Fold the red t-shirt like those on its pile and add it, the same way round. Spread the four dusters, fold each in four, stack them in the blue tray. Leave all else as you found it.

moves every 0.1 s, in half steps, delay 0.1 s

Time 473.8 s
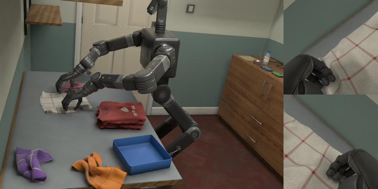C524 R409695660486598487412482456034t514523624i521572625m504572625r488572622l472573609e448647756 L429695612481598500594518528035t515478624i521429625m504428625r488428621l473426609e522628574

R497500501t501499500 L499500497
R496500500 L499500495
R496500500 L498500492499498502500
R494500499 L496500491
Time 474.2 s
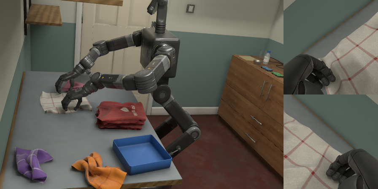C524 R408695660486598487412482456036t515520624i521572625m504572625r488572622l472573609e448647756 L429694612481598500594519528036t516479624i521429625m504428625r488428621l473426609e522628574

R494500499 L495500488
R494498499t501503500 L495500488t498498500
Rt501504500
Rt501504500 Lt498497500
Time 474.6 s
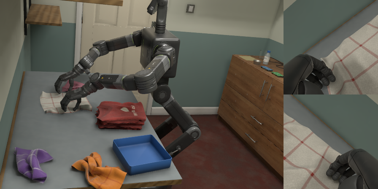C524 R407695659486598487412482456036t515520624i521572625m504572625r488572622l472573609e448647755 L428694610481598499594519528036t516479624i521429625m504428625r488428621l473426609e522628574

R499498502t501504500
hold
Rt500502500 Lt497497500
hold
Rt499499500 Lt497497500
